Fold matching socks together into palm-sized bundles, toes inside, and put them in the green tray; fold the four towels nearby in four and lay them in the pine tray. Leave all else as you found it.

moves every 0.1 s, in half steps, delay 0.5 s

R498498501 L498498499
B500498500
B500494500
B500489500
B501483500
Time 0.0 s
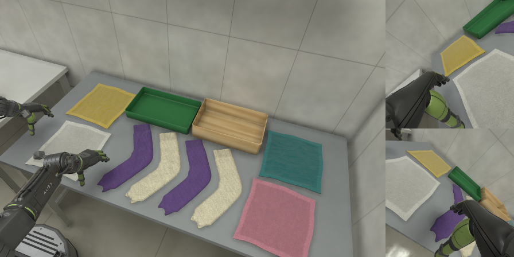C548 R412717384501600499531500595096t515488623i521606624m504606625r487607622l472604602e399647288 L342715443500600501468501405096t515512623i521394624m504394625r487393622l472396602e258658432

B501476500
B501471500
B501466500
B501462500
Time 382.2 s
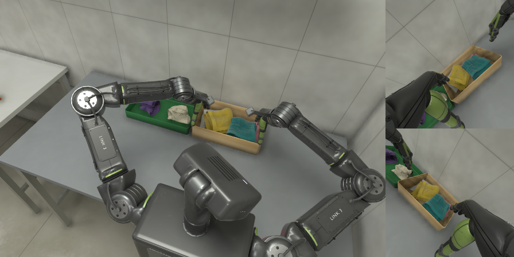C548 R573691418493600501511500599096t515488623i521606624m504607625r487607622l472601604e628663341 L516690437506600497450500413096t515513623i521394624m504394625r488393622l472396602e428638392

hold
hold
hold
hold
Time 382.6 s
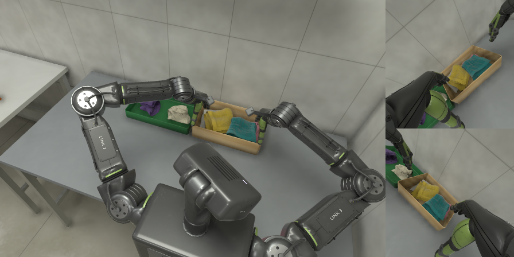C548 R573691418493600501511500599096t515488623i521606624m504607625r487607622l472601604e628663341 L516690437506600497450500413096t515513623i521394624m504394625r488393622l472396602e428637392

done
